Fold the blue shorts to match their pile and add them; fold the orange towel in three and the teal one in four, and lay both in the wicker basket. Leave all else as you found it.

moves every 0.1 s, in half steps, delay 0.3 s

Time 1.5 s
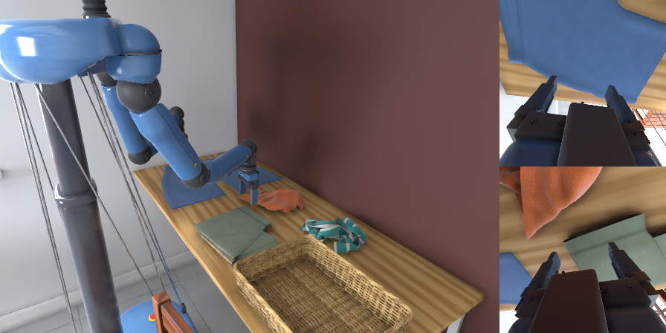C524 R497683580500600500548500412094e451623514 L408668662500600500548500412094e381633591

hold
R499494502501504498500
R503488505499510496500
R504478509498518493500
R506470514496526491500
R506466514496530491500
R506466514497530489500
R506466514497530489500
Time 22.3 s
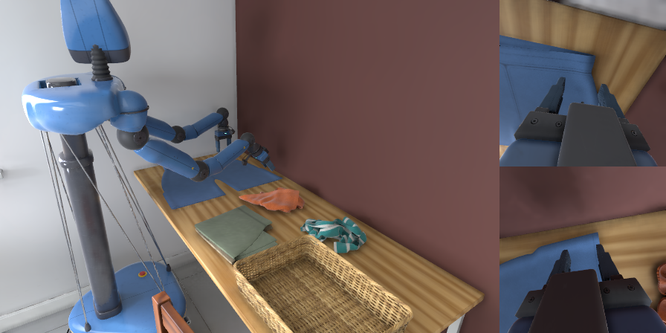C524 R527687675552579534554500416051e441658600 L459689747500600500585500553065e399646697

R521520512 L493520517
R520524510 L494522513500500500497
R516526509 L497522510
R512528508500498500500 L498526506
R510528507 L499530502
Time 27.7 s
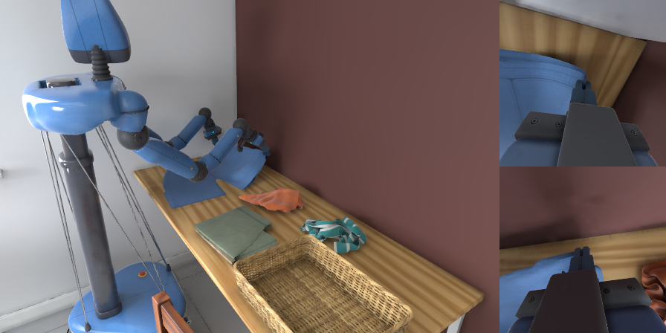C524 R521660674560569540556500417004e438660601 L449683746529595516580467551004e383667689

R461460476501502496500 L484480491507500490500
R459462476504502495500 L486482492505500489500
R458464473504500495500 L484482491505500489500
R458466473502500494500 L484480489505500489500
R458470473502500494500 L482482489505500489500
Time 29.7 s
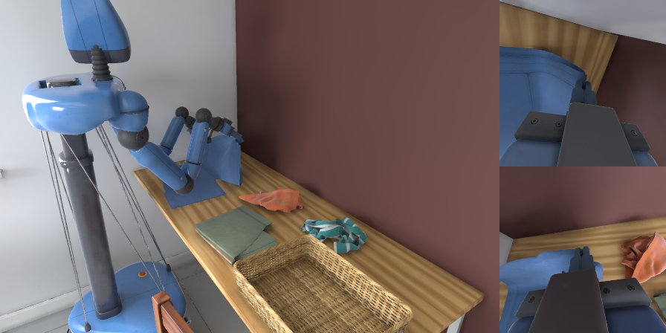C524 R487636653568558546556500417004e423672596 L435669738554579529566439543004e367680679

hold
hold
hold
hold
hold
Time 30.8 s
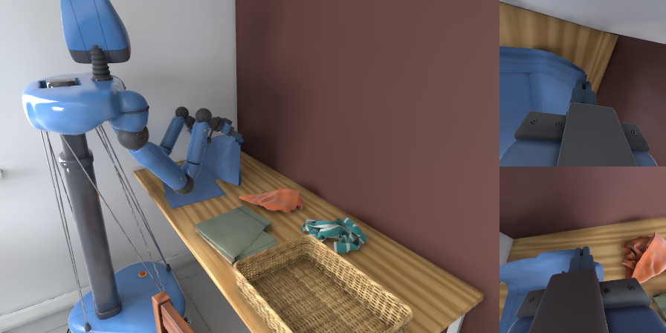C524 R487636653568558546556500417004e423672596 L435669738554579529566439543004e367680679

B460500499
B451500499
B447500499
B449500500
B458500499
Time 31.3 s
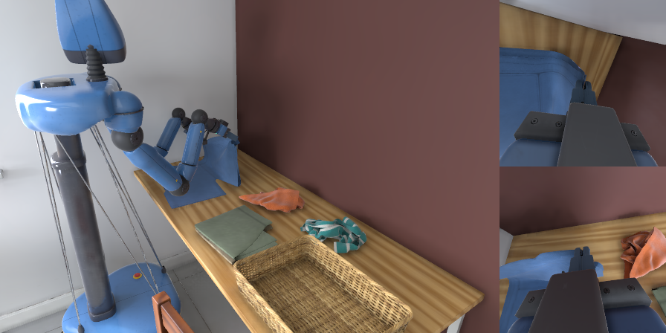C524 R477637648568558545556500417004e410672588 L425670733553580529567440543004e354680672

B471500499
B487500500
hold
hold
hold
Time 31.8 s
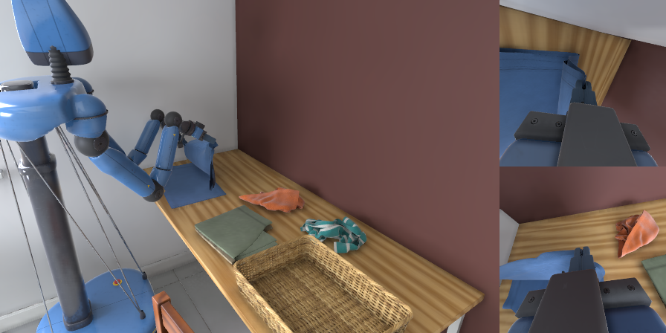C524 R454635635568557546556500417004e392672578 L404669720554579529566439543004e336680662

hold
R493494496
hold
L500500500
hold
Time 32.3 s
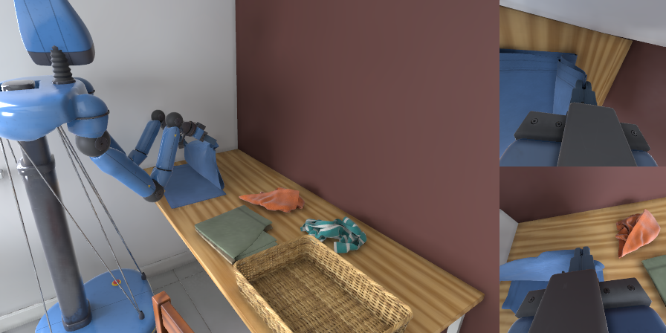C524 R456636636568558545556500417004e393672579 L405670721554579529567439543004e337680662

hold
hold
hold
hold
hold
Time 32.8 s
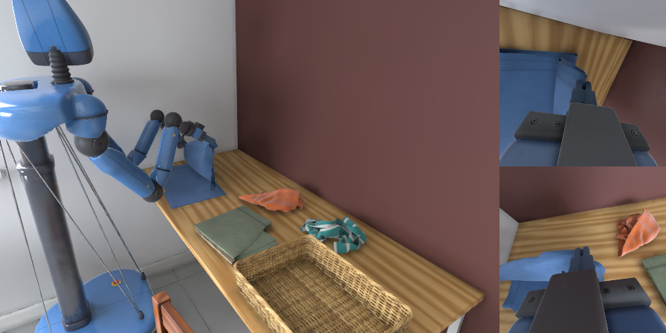C524 R456636636568558545556500417004e392672578 L405670721554579529567439543004e336680662

hold
hold
hold
hold
hold
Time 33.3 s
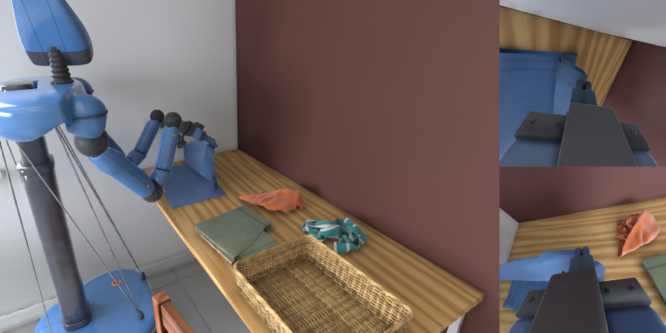C524 R456636636568558545556500417004e392672579 L405670721554579529567439543004e336680662

hold
hold
hold
hold
hold
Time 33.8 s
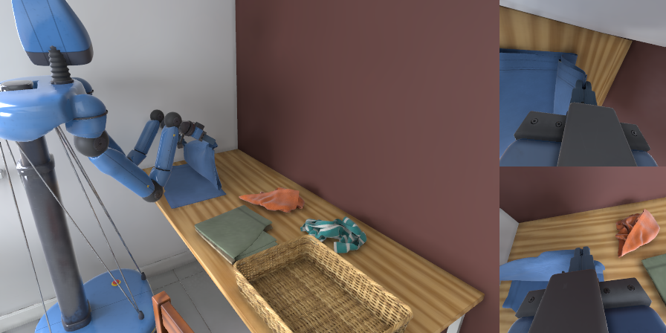C524 R456636636568558545556500417004e392672579 L405670721554579529567439543004e336680662

hold
hold
hold
hold
hold
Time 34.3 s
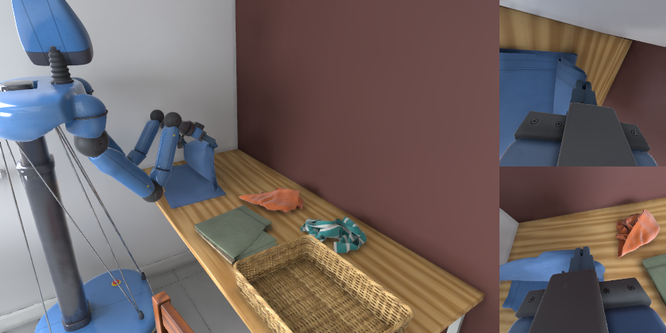C524 R456636636568558545556500417004e392672579 L405670721554579529567439543004e336680662

R505502504
R513506506
R522510510 L502500501
R527512514 L503500503
R529514514
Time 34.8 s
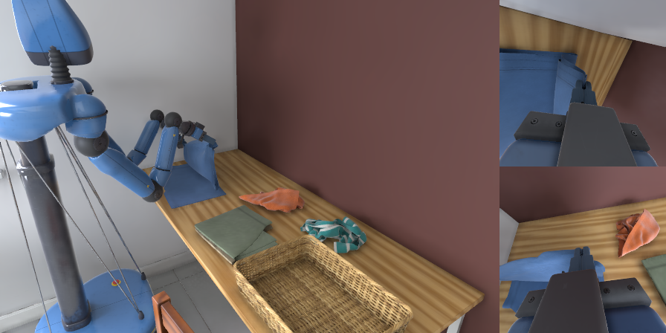C524 R456637637568558545556500417004e393672578 L405669721554579529567439543004e336680662

R529514514 L501500502
R529514514
R527514514 L502500501
R522512510
R513508506
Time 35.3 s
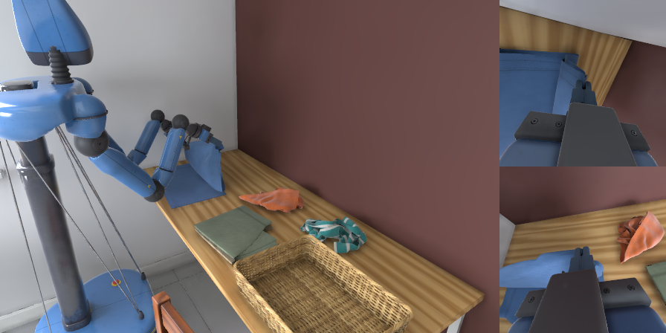C524 R464641641568558545556500417004e395671578 L405670722554579529567439543004e337680662

R497502497 L496500499
R480500488 L492502498
R466502480 L489504495
R456506473 L488504490
R452510472 L486506490
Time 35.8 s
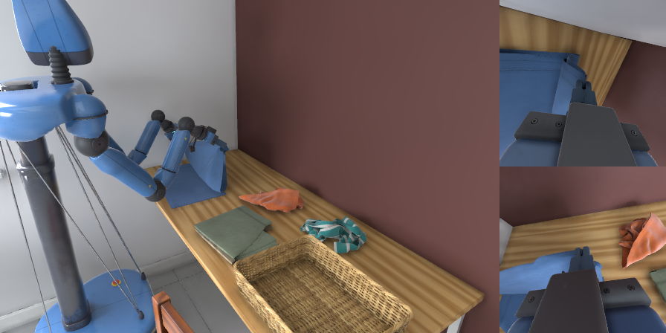C524 R467643642568558546556500417004e395672577 L405670722554579529567439543004e336680662

R454512472 L484508489
R455514475 L484508489
R455516475 L484510489
R455520475 L484510491
R457522475 L484508491
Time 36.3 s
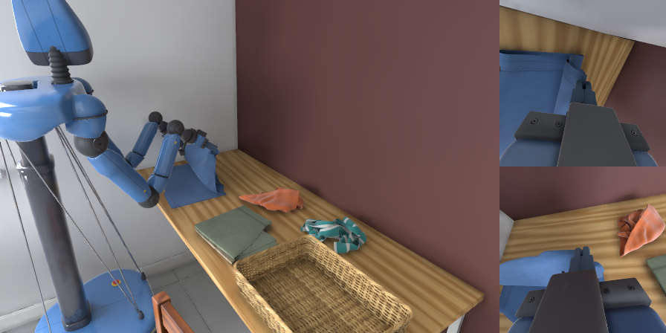C524 R455646635568557546556500417004e387678571 L402672719554579529566439543004e333682659

R459524476 L484510491
R459528476 L486512490
R461530476 L486514490
R462532479 L484514491
R462534479 L484514491501498498500
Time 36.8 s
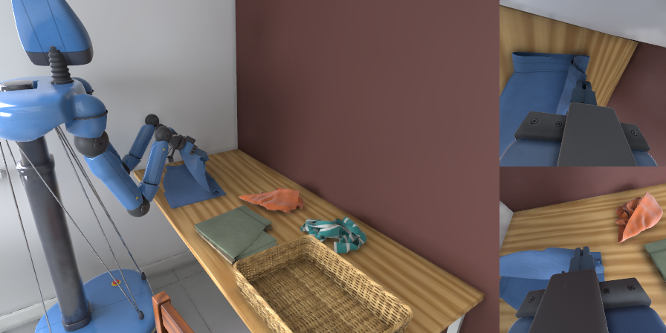C524 R443652628568557546556500417004e377685562 L397675717554579529567439543004e329685655

R462534479 L486514490
R464536479 L486516490
R466538480 L488516492
R468540481 L488518492
R469540483 L486518492
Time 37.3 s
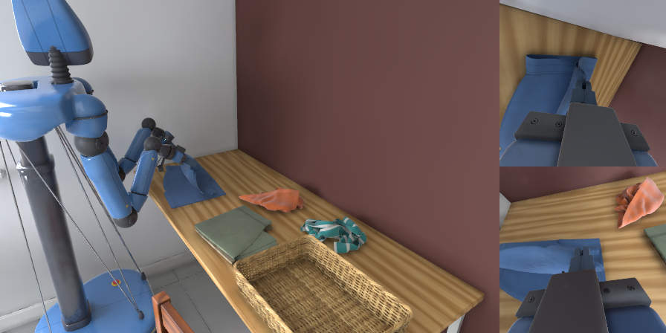C524 R432661622568557545556500417004e367689549 L393679714554579530566439544004e324687650

R471542484 L486518492
R473544484 L488520492
R477546487 L488522490
R479548488 L490522491
R480550488 L490524493
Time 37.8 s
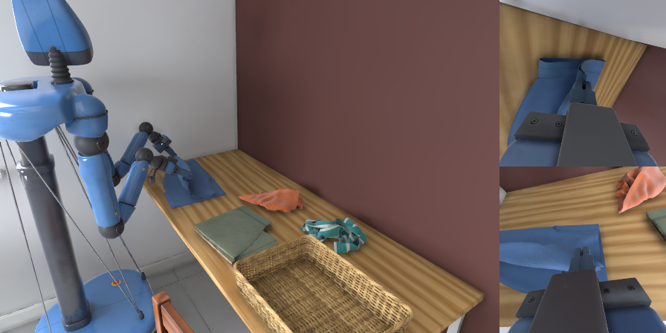C524 R424673617568557545556500417004e358691533 L390685712554579530566439544004e319689645

R482548489 L490522493
R486540492 L491518493
R491528495 L495512496
R497514497 L497508497
hold
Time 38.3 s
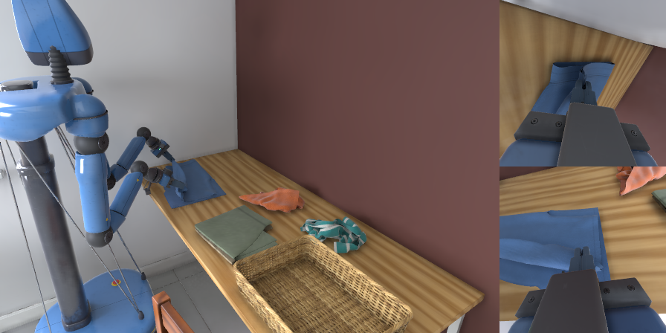C524 R419686614568557545556500417004e354689520 L387691709554579530566439544004e315690639

hold
hold
hold
hold
R500500500500500500511
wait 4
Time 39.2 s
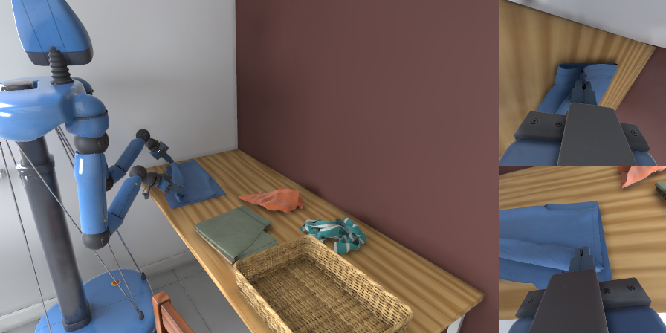C524 R418689614568558546556500417004e353689519 L386693709554579530566439544004e314690638

hold
R498498499500500500515
R494496498
R489496495499500502504
R484496491496500505500
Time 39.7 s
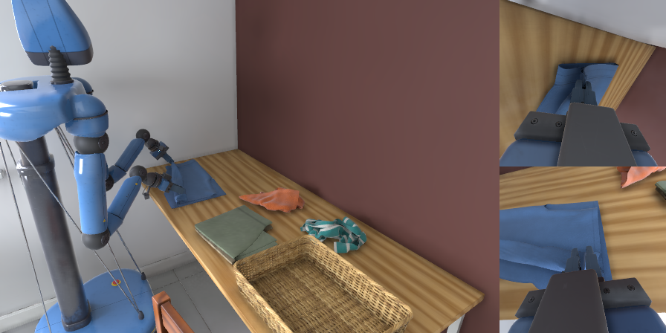C524 R418689614568558545556500417029e353689519 L386693709554579530566439544004e314690638

R472494488492500512507
R463494485489500518500
R459494482486500521504
R461496483483500522500
R465496486485500523504
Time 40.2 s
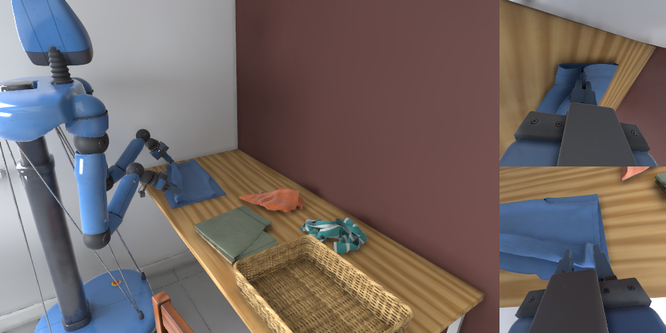C524 R411688611563565542555500417040e355689520 L386693709554579530566439544004e314690638

R468498489486500521500
R474498490486500519500
R483498493489500516500
R491498495493500510500
hold
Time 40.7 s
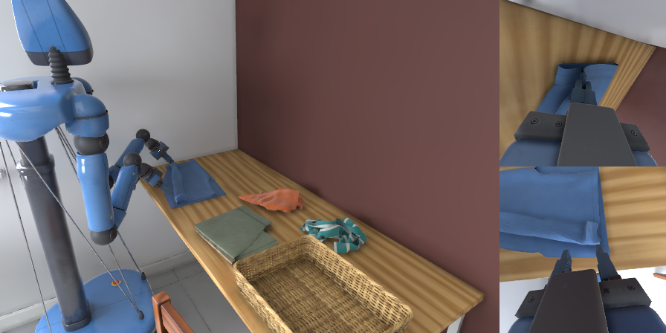C524 R402687607548582532556500417048e358691529 L386693709554579530566439544004e314690638

R500500500500500500503
hold
hold
hold
hold
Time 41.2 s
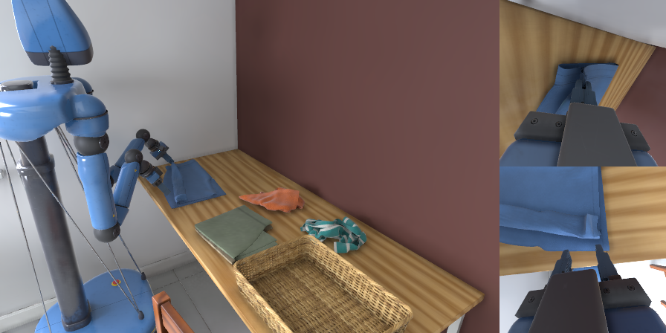C524 R401687606544585529556500417050e358691532 L386693709554579530566439544004e314690638

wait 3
R500502500e498492493 L500500500e497492497
Re496484486 Le495486495
Re496482484 Le494484492
Re494480484 Le493482490
Re495474482 Le491478489
Re493470479 L500502500e491474487
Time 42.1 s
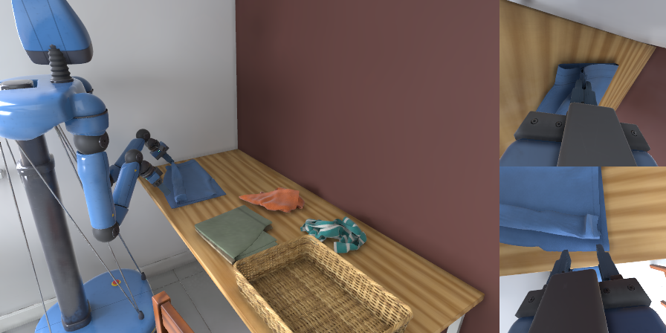C524 R401687606544585529556500417051e358688530 L386693709554579530566439544004e314688637

Re494468477 Le491472487
Re494464477 Le491468487
Re494462477 Le489466487
Re493458475 Le489464487
Re494456477 Le491460487
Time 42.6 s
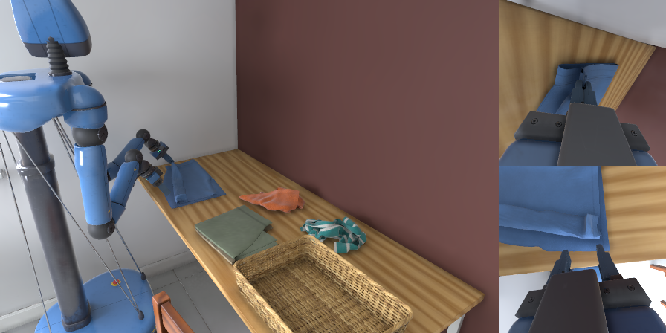C524 R401687606544585529556500417051e356680524 L386693709554579530566439544004e311680634

Re494456477 Le491460487
Re495456480 Le491460489
Re495456482 Le493460490
Re496456484 Le494460492
Re496458486 Le494460492
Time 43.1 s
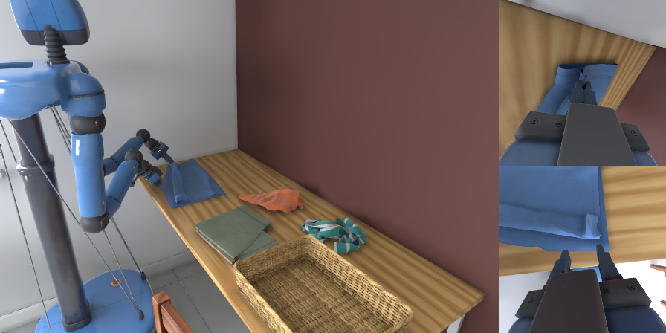C524 R401687606544585529556500417051e354668518 L386693709554579529566439544004e309670631

Re496458486 Le496460493
Re497458489 Le495460495
Re496458491 Le497460495
Re498458491 Le497460497
Re498458493 Le497460497
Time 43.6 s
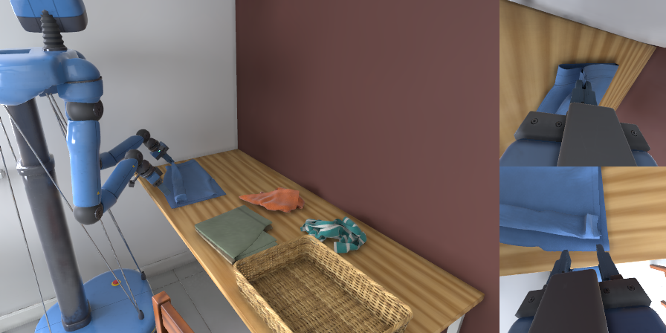C524 R401687606544585529556500417051e353656514 L386693709554579530566439544004e307658629

Re498458493 Le499460498
Re499458496 Le498460499
Re499460498 L500498500e500460500
Re499460498 Le500460500
Re500464500 Le502464501
